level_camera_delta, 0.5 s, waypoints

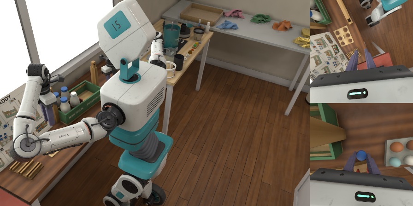R -226 1124 1518, -1 100 1, 69 0 73, 39. L -415 861 877, 0 100 0, 73 0 -68, 26. Base. Camera 1184, 4 64 77, 100 -6 0

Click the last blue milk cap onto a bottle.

R414400401500439500490 L500500500 B500500500
